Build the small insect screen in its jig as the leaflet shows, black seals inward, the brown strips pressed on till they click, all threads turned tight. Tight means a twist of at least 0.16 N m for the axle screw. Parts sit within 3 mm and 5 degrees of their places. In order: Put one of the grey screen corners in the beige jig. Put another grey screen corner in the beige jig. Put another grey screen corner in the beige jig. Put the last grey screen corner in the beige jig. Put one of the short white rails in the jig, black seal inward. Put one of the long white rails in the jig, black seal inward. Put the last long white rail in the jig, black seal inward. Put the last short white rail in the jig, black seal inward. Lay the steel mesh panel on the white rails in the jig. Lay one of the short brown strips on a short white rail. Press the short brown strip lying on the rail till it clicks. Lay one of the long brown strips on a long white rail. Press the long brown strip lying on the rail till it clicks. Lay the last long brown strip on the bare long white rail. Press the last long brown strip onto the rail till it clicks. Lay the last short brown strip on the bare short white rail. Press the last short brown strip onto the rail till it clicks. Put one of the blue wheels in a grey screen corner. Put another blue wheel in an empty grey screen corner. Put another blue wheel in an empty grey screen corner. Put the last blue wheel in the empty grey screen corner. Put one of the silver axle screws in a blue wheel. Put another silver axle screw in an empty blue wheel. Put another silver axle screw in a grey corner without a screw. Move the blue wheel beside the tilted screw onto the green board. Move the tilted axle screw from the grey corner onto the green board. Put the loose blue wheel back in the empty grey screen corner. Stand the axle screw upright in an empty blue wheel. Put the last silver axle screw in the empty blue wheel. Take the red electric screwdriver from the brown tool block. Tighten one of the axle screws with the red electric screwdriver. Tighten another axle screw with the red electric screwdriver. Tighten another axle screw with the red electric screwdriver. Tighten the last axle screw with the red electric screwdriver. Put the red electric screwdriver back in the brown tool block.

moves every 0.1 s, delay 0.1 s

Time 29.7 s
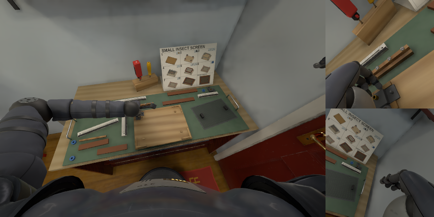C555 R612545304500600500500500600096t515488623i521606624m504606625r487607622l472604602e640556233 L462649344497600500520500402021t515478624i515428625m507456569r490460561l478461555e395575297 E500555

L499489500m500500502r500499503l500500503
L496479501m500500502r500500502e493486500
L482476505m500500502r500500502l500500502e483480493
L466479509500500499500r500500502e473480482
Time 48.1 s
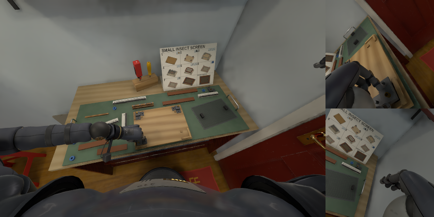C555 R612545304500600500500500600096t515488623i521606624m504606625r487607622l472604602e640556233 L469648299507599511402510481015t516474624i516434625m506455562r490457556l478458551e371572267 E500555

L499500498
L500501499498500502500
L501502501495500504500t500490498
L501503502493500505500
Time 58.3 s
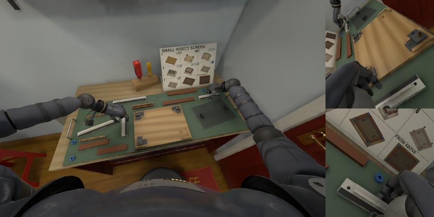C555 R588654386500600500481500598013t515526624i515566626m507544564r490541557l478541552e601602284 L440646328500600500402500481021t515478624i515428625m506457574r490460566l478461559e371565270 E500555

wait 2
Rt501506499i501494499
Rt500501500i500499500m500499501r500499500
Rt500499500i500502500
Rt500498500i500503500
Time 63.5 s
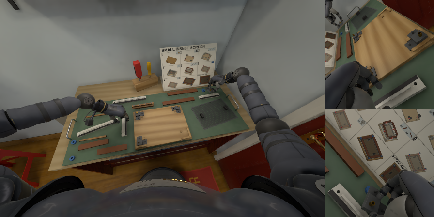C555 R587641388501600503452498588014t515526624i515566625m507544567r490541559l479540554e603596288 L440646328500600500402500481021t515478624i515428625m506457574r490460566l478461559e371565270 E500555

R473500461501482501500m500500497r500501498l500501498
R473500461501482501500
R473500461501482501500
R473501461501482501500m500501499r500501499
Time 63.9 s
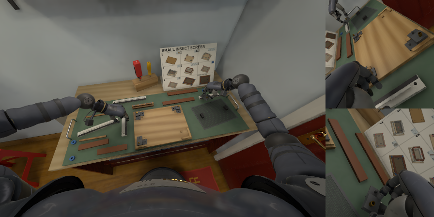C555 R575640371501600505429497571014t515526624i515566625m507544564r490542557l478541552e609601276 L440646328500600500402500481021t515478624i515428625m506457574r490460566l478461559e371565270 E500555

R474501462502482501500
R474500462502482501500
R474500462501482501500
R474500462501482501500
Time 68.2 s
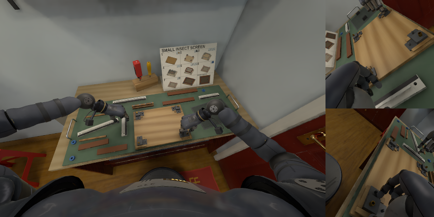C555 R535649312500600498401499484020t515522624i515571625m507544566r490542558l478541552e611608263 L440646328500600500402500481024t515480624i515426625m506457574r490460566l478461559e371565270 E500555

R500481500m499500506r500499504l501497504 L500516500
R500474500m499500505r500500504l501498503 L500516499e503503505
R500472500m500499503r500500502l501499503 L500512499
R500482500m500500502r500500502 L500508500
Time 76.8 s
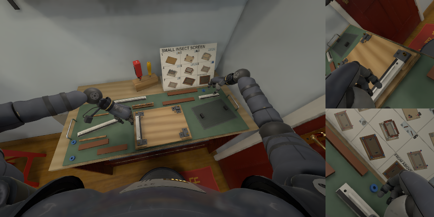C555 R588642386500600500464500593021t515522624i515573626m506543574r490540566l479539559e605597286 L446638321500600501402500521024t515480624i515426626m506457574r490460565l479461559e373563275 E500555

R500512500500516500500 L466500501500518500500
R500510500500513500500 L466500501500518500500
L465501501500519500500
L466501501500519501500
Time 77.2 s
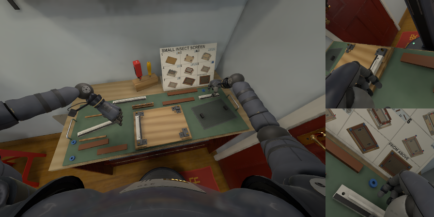C555 R588646387500600500481500598021t515522624i515573626m506543574r490540566l479539559e604599284 L431638321501600501412500548024t515480624i515426626m506457574r490460566l479461559e372563274 E500555

L467500501499519501500
L466500502499519501500
L466500502500518500500e502496505
L467502501500518500500
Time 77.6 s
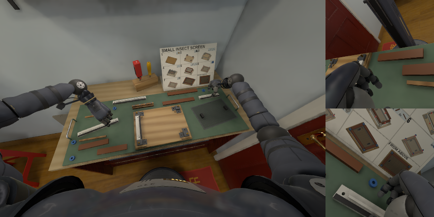C555 R588646387500600500481500598021t515522624i515573626m506543574r490540566l479539559e604599284 L416639322501600500429501571024t515480624i515426626m506457574r490460566l479461559e373562275 E500555

L467504501500519501500
L471511501500519501500
L477519500500518501500
L486519500500514501500
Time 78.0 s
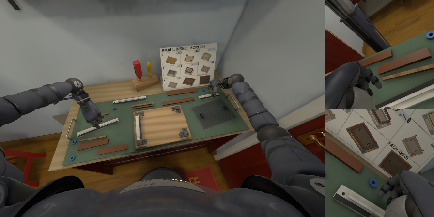C555 R588646387500600500480500598021t515522624i515573626m506543574r490540566l479539559e604599284 L403643322500600500452500588024t515480624i515426626m506457574r490460566l479461559e375564278 E500555

L494510500
L499502500
L501499500500500500500
L501499500
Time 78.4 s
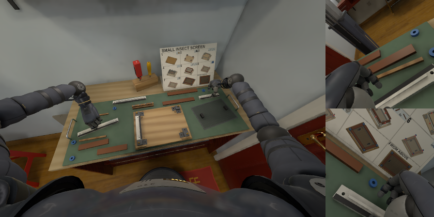C555 R588646387500600500480500598021t515522624i515573626m506543574r490540566l479539559e604599284 L402646322500600500457500590024t515480624i515426626m506457574r490460566l479461559e376565279 E500555

L500500500
L500505500
L500512500
L500516500
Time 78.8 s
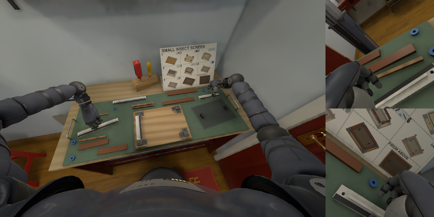C555 R588646387500600500480500598021t515522624i515573626m506543574r490540566l479539559e604599284 L402648322500600500457500590024t515480624i515426626m506457574r490460566l479461559e376566279 E500555

L500514500
L500510500
L500507500
L501504500
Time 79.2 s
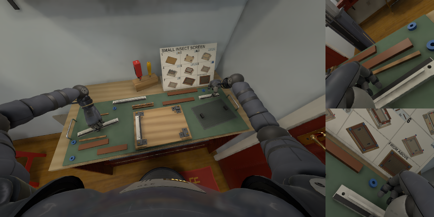C555 R588646387500600500480500598021t515522624i515573626m506543574r490540566l479539559e604599284 L402653322500600500457500590024t515480624i515426626m506457574r490460566l479461559e378569280 E500555

L501502499
hold
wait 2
Lt500496500i500505500
hold
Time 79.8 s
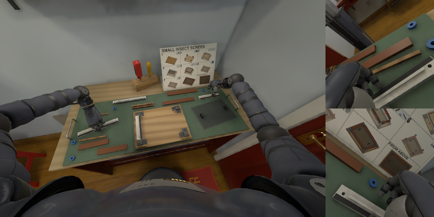C555 R588646387500600500480500598021t515522624i515573626m506543574r490540566l479539559e604599284 L402654322500600500457500590023t515480624i515427626m506457574r490460566l479461559e378569281 E500555

Lt500496500i500506500
L499501501t500496500i500507499
hold
Lt500496500i500506500
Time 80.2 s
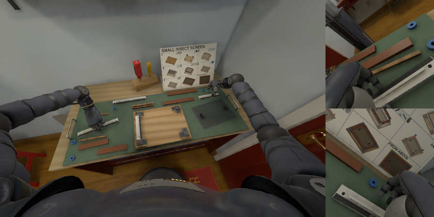C555 R588646387500600500480500598021t515522624i515573626m506543574r490540566l479539559e604599284 L402654322500600500457501590016t515475624i515432626m506457574r490460566l479461559e378569281 E500555

Lt500498499i501504499
Lt500494499i501508498m500500498r500500498l500499499
Lt501489497i502512496m500500497r500500497l500500497
Li501511497m500500497l501500497
Lm500500497r500500497l501499497
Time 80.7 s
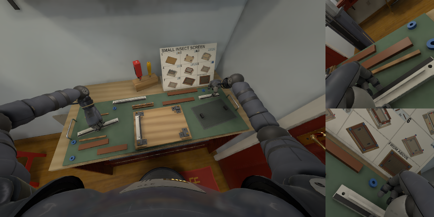C555 R588646387500600500480500598021t515522624i515573626m506543574r490540566l479539559e604599284 L402654322500600500457500590014t515475624i515434625m507456571r490460564l479461557e378569281 E500555

Lm500500497r500500497l501499498
L500496500t501489498m500500497r500500497l500500498
L500488500m500500497r500500497l500500498
L502481501500496500500e495489496
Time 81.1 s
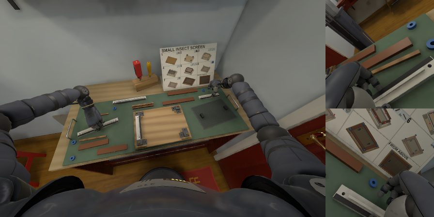C555 R588646387500600500480500598021t515522624i515573626m506543574r490540566l479539559e604599284 L402652322500600500457500590014t515474624i515434625m507456568r490460561l479460554e377568280 E500555

L505477503500490500500m500500497r500499497l500499498e494489494
L510478505500485500500e494490493
L516481506500483500500
R500500500 L520485505500482500500m500499498r499499498l500499499
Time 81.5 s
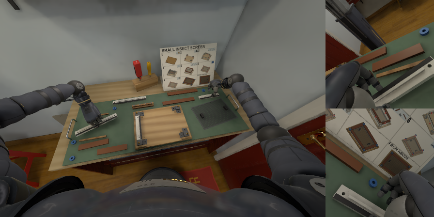C555 R588646387500600500480500598021t515522624i515573626m506543574r490540566l479539559e604599284 L405643324500600500442500582014t515474624i515434625m507456565r491459558l479459552e375563278 E500555

L523489504501481499500
L525493503501482499500
L525496503500482500500
L526498502500482500500
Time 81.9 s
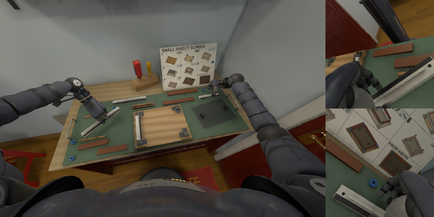C555 R588646387500600500480500598021t515522624i515573626m506543574r490540566l479539559e604599284 L416639326500600501422500563015t515474624i515434625m507455563r490458556l478459551e373563276 E500555

L526499502500482499500
L525499502501482499500
L525499501501482500500e497497495
L525500500500482500500e497497495
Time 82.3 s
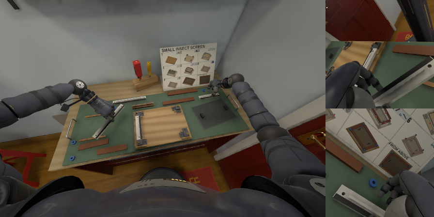C555 R588646386500600500480500598021t515522624i515573626m506543574r490540566l479539559e604599284 L427638327500600501408500539015t515474624i515434625m507455563r490458556l478459551e372563274 E500555

L525500500500481499500e498497497
L525500499501481499500e497497495
L525499499501482500500e498500496
L524500498500482500500e499500498
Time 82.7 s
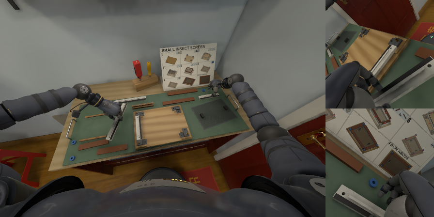C555 R588646386500600500480500598021t515522624i515573626m506543574r490540566l479539559e604599284 L438639326500600502401500511015t515474624i515434625m507455563r490458556l478459551e372562272 E500555

L524499498501482500500
L524499498501482500500
L524500497500482500500
L524500496500481500500
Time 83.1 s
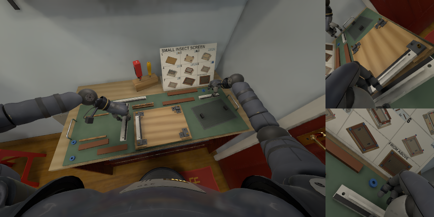C555 R588646387500600500480500598021t515522624i515573626m506543574r490540566l479539559e604599284 L449639326499600502401499484015t515474624i515434625m507455563r490458556l478459551e372562273 E500555

L524500495500481500500
L523499495500482499500
L523500494501482500500
L523500494501481500500
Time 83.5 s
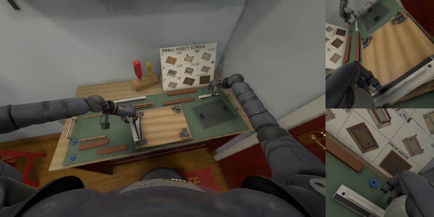C555 R588646386500600500480500598021t515522624i515573626m506543574r490540566l479539559e604599284 L459639324499600502410500457015t515474624i515434625m507455563r490458556l478459551e374564276 E500555

L523500494500481500500
L523499494500481500500t500489497r500499500
L523499494501481500500
L522500493501481500500
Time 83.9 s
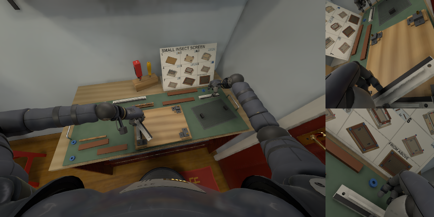C555 R588646386500600500480500598021t515522624i515573626m506543574r490540566l479539559e604599284 L469639321498600502425500434015t515474624i515434625m507455563r490458556l478459551e378572280 E500555

L522500492500481500500
L522499492500482500500e523522517
L522499491501482500500e527521519
L522500490501481501500
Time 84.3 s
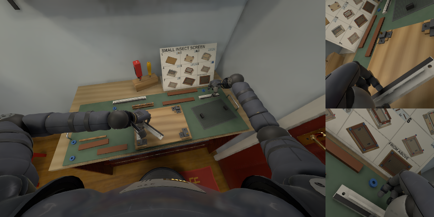C555 R588646387500600500480500598021t515522624i515573626m506543574r490540566l479539559e604599284 L479639318498600502446500416015t515474624i515434625m507455563r490457556l478459551e388582287 E500555

L522500489500482501500
L521500489500482500500
L521500489500482500500
L521500488500482501500
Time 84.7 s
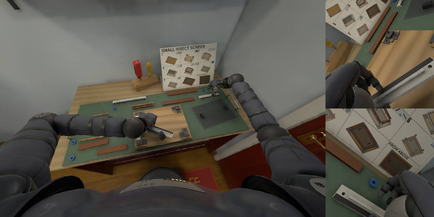C555 R588646386500600500480500598021t515522624i515573626m506543574r490540566l479539559e604599284 L488639313497600501472500404015t515474624i515434625m507455563r490457556l478459551e404593293 E500555

L521500488500482501500
L520502487500482501500e544521505
L519505486500482501500e543520501
L516510488500483501500e536517499
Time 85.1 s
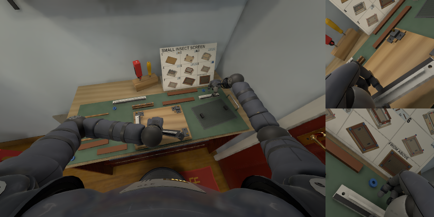C555 R588646386500600500480500598021t515522624i515573626m506543574r490540566l479539559e604599284 L498639307496600500500500400015t515474624i515434625m507455563r490457556l478459551e423603295 E500555

L511516490500485500500e527502507
L505515493500490500500e516489514
L500507498e507490509
L499501500500499500500e501496503
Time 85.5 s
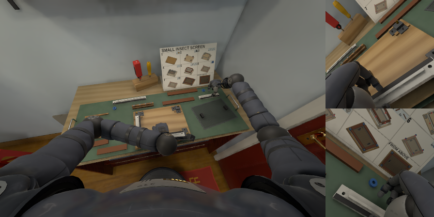C555 R588646387500600500480500598021t515522624i515573626m506543574r490540566l479539559e604599284 L502644304496600500518500402015t515474624i515434625m507455563r490457556l478459551e430603298 E500555

hold
hold
L500501501499500500500
L500503501499499500500
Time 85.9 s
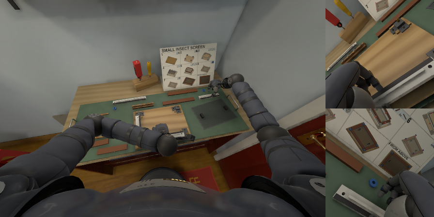C555 R588646387500600500480500598021t515522624i515573626m506543574r490540566l479539559e604599284 L502645304496600500519500402015t515474624i515434625m507455563r490457556l478459551e430602299 E500555

L500505501
L500505500
L500503500
hold
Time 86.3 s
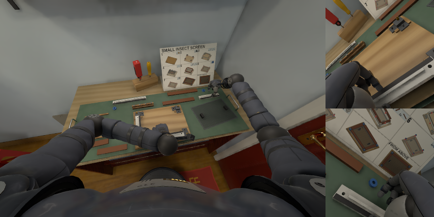C555 R588646386500600500480500598021t515522624i515573626m506543574r490540566l479539559e604599284 L502647304496600499520500402015t515474624i515434625m507455563r490457556l478459551e430603298 E500555

L501500500
L501501499
L501501499
L501501501
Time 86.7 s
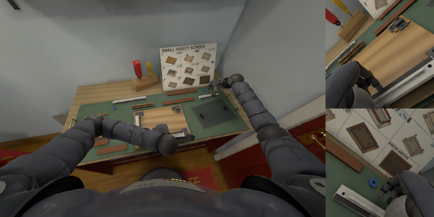C555 R588646386500600500480500598021t515522624i515573626m506543574r490540566l479539559e604599284 L502647304496600499520500402015t515474624i515434625m507455563r490457556l478459551e431603298 E500555

L501502501500500499500
L500503500500500498500
L499503500500500497500
L498501500501500497500
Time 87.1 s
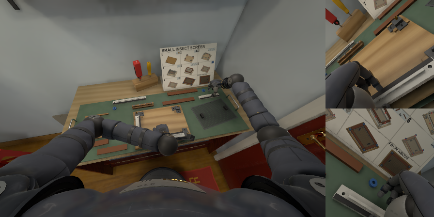C555 R588646386500600500480500598021t515522624i515573626m506543574r490540566l479539559e604599284 L502648304497600499520499402015t515474624i515434625m507455563r490457556l478459551e430603298 E500555

L498500499
L498501498500500499500
L499502500
L500502502
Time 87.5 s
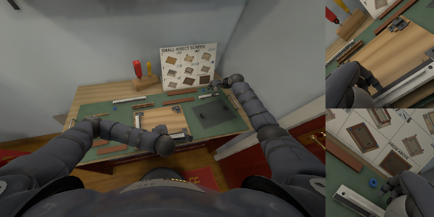C555 R588646386500600500480500598021t515522624i515573626m506543574r490540566l479539559e604599284 L502649304501600499520499402015t515474624i515434625m507455563r490457556l478459551e428604297 E500555

L500501500
L500500498
L500501499
L500501501
